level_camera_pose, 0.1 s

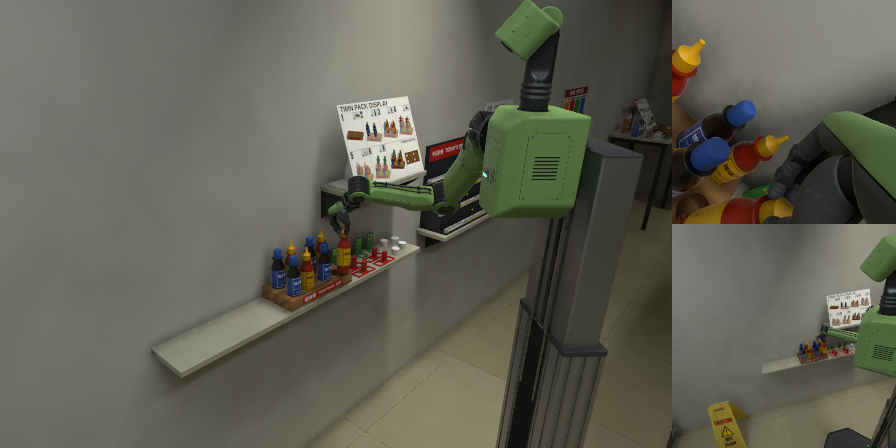R 32 631 1585, 20 95 25, -71 -4 70, 16, tips 16 30 124, 23 58 125, 6 64 126, -10 43 56. Base. Camera 844, 1 36 93, 100 -2 0
R508658646520595525429496570016t500500500i500500500m500500500r500500500 B500500500

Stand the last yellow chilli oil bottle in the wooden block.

R504659650520595525428497569001t501515496i499495498m500491496
